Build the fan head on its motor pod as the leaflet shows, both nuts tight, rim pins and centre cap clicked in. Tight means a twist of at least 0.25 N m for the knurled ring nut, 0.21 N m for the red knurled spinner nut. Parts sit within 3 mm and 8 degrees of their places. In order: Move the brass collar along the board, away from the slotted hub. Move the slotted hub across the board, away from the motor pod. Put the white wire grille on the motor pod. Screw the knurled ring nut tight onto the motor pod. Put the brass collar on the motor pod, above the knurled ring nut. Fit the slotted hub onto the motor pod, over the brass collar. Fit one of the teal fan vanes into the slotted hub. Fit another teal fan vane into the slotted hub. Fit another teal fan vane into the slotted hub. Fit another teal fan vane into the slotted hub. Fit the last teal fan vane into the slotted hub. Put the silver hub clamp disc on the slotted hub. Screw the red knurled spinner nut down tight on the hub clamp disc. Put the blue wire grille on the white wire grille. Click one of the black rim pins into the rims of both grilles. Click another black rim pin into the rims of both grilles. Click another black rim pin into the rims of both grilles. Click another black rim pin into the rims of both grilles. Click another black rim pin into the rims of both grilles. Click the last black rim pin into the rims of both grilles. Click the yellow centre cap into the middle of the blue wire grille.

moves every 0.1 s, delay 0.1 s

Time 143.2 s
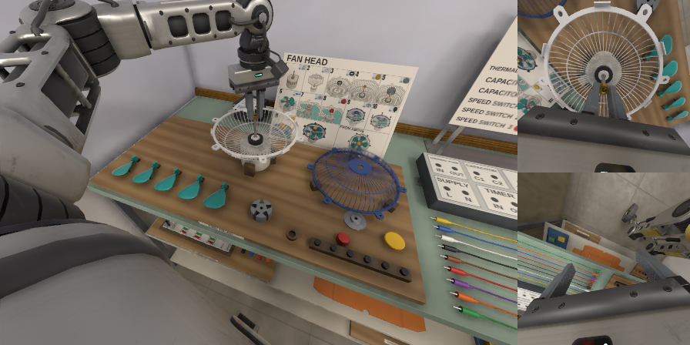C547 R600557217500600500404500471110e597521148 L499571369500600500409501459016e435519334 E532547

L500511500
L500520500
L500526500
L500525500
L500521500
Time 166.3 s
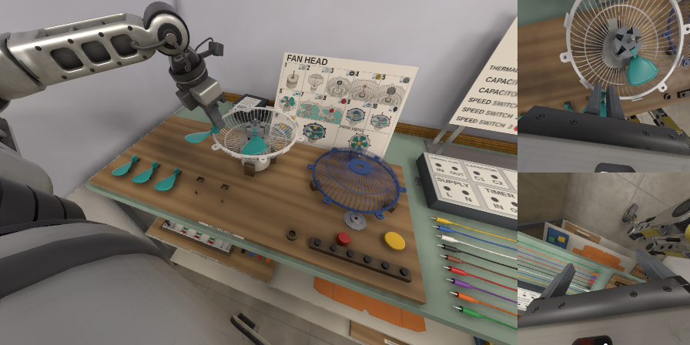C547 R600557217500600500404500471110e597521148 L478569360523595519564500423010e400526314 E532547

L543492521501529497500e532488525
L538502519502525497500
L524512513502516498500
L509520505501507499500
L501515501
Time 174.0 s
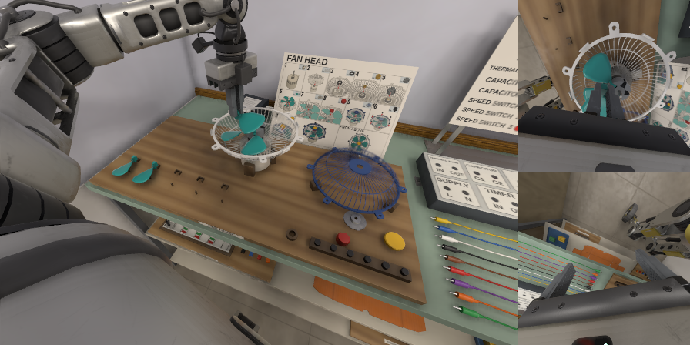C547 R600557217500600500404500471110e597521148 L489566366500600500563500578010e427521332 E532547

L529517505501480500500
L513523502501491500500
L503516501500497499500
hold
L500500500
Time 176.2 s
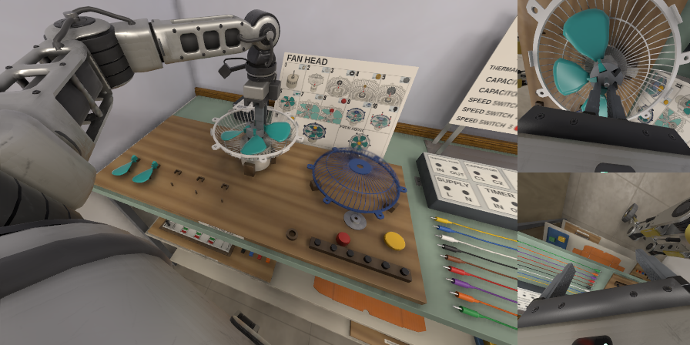C547 R600557217500600500404500471110e597521148 L503577368501600499534500594020e438523336 E532547

hold
L499493500
L498480500
L487475500500507500500
L467483499500518500500
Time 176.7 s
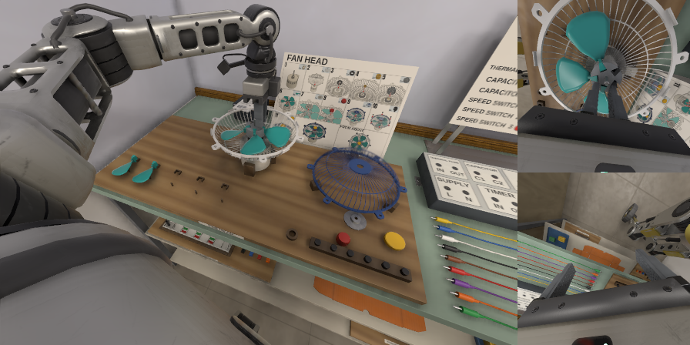C547 R600557217500600500404500471110e597521148 L502573368501600499534500594017e437522335 E532547

L450495499500526500500
L441503498501531500500
L438507498501533500513
L437509497500534500500
L437509498500534501500
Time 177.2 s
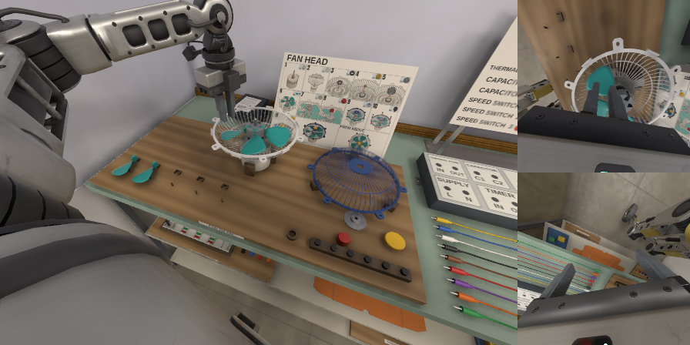C547 R600557217500600500404500471110e597521148 L477571367501600500573499569026e417524327 E532547

L437509498500534501500
L437509497500534501500
L437509497500534500500
L438511498500533500500
L439514498501533501500
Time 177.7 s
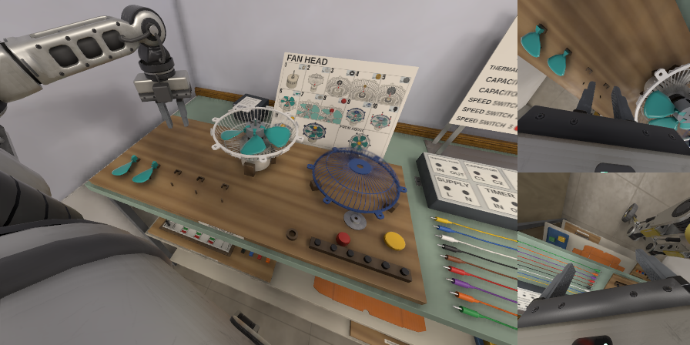C547 R600557217500600500404500471110e597521148 L443575366501600500599499513030e397528310 E532547

L447521498501529501500
L460530498500522500500
L474538499500515500500
Re500499500 L485542500500508501500e498504497
L493540500500503501500
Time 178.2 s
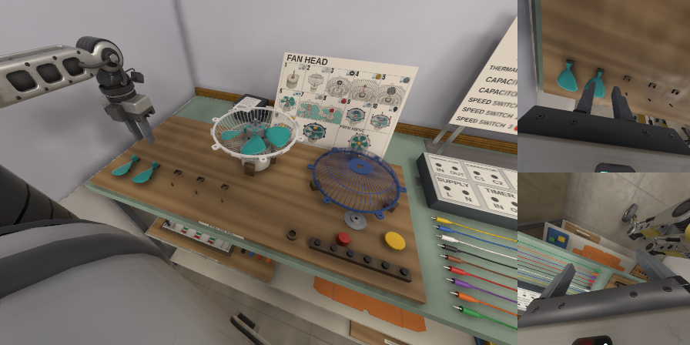C547 R600557217500600500404500471110e597521148 L418589365501600500595500468030e389530299 E532547

L499534501
L500524499
L500510500
L500502500
hold
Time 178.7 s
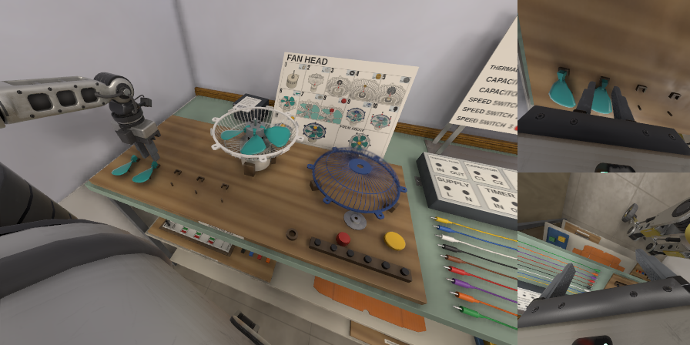C547 R600557217500600500404500471110e597521148 L416604365500600500594500465030e390531300 E532547

hold
hold
L501506500500501500500
L501513499500502499500
L501516499
L500513500
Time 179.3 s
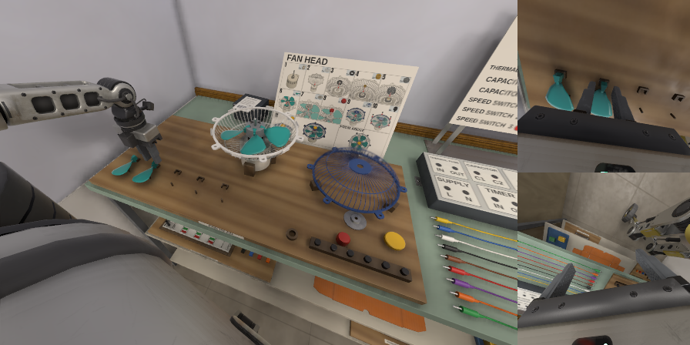C547 R600557217500600500404500471110e597521148 L417608365500600500593500463030e390531301 E532547

L500508500
hold
hold
L500499500500500500470
hold
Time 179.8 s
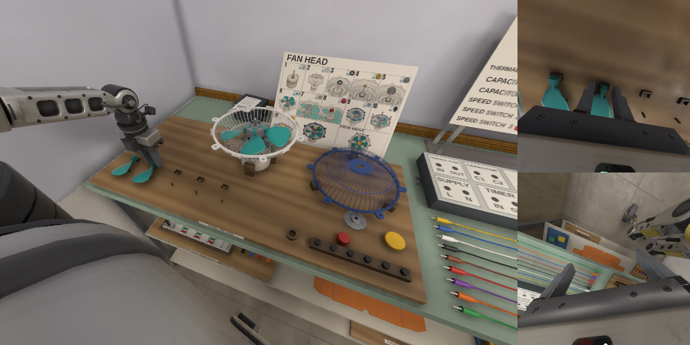C547 R600557217500600500404500471110e597521148 L417610365501600500593499463030e391531302 E532547

hold
hold
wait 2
L500495500
L500488500
L500478500
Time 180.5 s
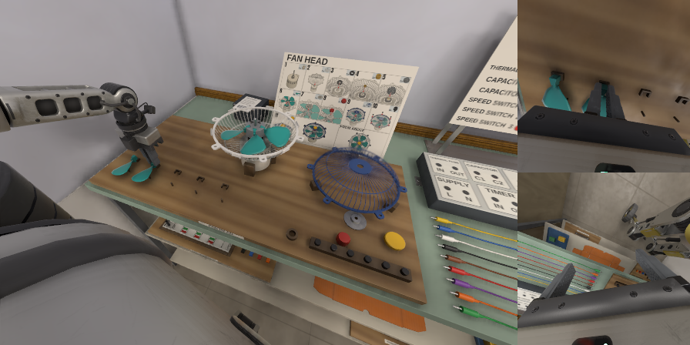C547 R600557217500600500404500471110e597521148 L417609365501600500593499463010e391531301 E532547

L500470500
L501462500
L502457500500501500500
L505456500500504500500
L511458501500509500500
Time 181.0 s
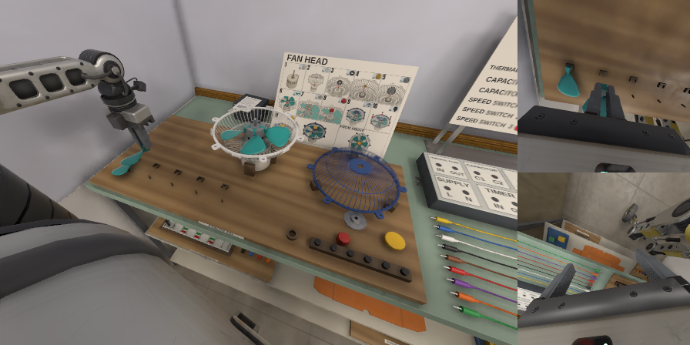C547 R600557217500600500404500471110e597521148 L417590365501600501593500462010e389530298 E532547

L523463503499518501500
L533470504499526501500
L540481504500531500500
L542490504500533499500
L543495505500534500500
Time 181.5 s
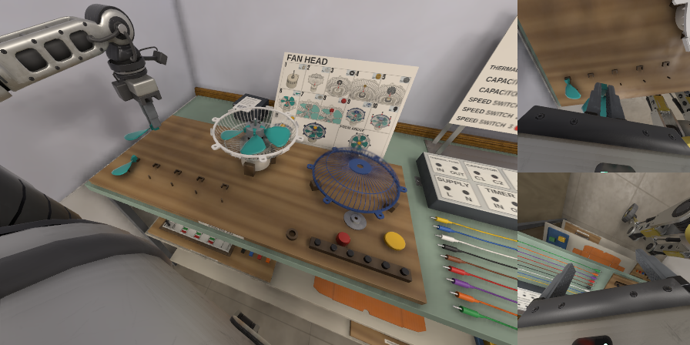C547 R600557217500600500404500471110e597521148 L435574366500600500564500423010e395529307 E532547

L543496505500535500500e520495523
L543497505500535500500e521493522
Re501502500 L543497505500534500500e523492521
L543497504500534500500
L543496504500534499500
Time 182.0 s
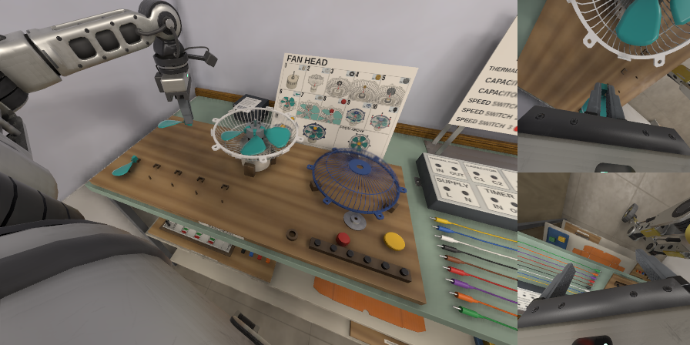C547 R600557217500600500404500471110e597521148 L456572369500600500511500401010e404526317 E532547

L543497505500534499500
L543497505500534500500
L543496504500534500500
L543496504500534500500
L543497505501534499500
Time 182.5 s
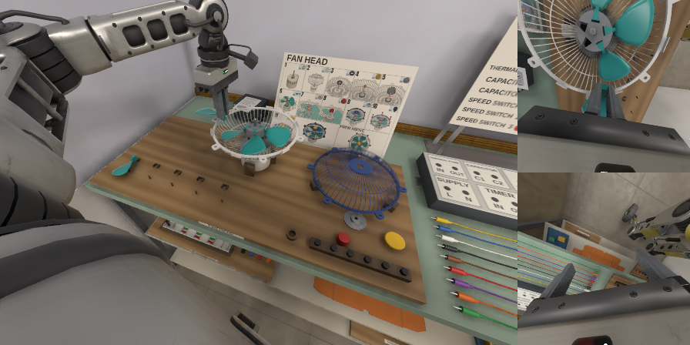C547 R600557217500600500404500471110e597521148 L479570371500600499450499414010e419524328 E532547

L541498505501533499500
L532505503500526500500e526497509
L522511502500517500500
L511509501500509500500
hold
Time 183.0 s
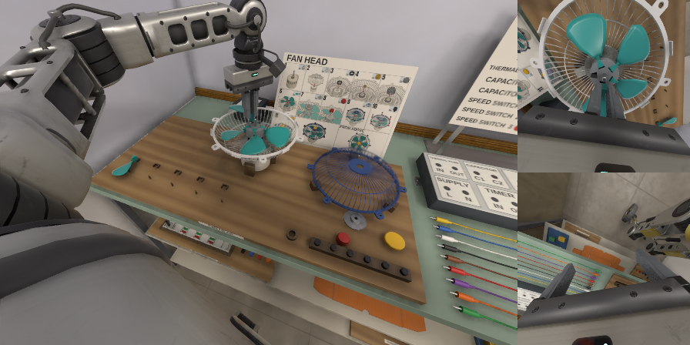C547 R600557217500600500404500471110e597521148 L496572372500600500416500446010e434523335 E532547

hold
hold
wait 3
L499502501501499500500
L499504502502499501500
L499506502
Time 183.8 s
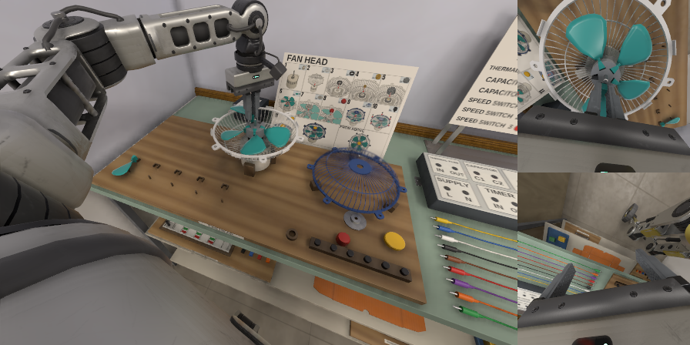C547 R600557217500600500404500471110e597521148 L496574373499600501416500446010e435523335 E532547

L500506501
L500507500
L500508500
hold
L500502500
